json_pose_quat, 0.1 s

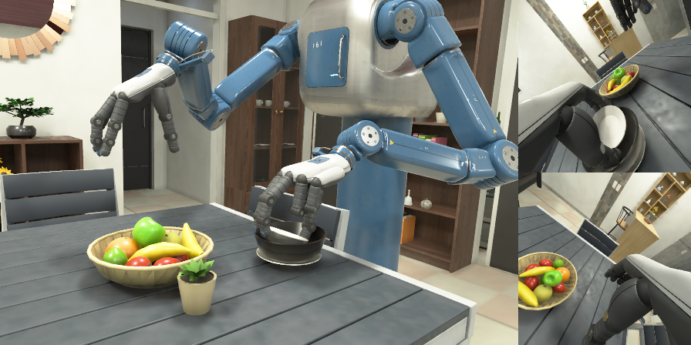R 831 54 968, 0 0 -100, 100 0 0, 136, tips 21 -15 175, 30 148 177, 6 149 178, -18 150 173, -40 147 146. L 626 328 809, 34 -1 -94, -94 0 -34, 104, tips 21 -7 176, 34 -132 178, 9 -132 178, -15 -61 79, -31 -59 72. Camera 1181 920 1061, -62 -77 -16, -78 62 4
{"right": {"position": [0.831, 0.054, 0.968], "rotation": [0.000, -0.707, -0.707, 0.002], "gripper": 0.136, "thumb": [0.021, -0.015, 0.175], "index": [0.030, 0.148, 0.177], "middle": [0.006, 0.149, 0.178], "ring": [-0.018, 0.150, 0.173], "little": [-0.040, 0.147, 0.146]}, "left": {"position": [0.626, 0.328, 0.809], "rotation": [0.119, -0.695, 0.699, -0.122], "gripper": 0.104, "thumb": [0.021, -0.007, 0.176], "index": [0.034, -0.132, 0.178], "middle": [0.009, -0.132, 0.178], "ring": [-0.015, -0.061, 0.079], "little": [-0.031, -0.059, 0.072]}}

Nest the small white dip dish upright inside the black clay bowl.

{"right": {"rotation": [0.000, -0.707, -0.707, 0.001]}, "left": {"position": [0.621, 0.328, 0.823], "gripper": 0.115, "thumb": [0.021, 0.002, 0.176], "index": [0.034, -0.138, 0.178], "middle": [0.009, -0.139, 0.178], "ring": [-0.015, -0.061, 0.082], "little": [-0.031, -0.059, 0.074]}}
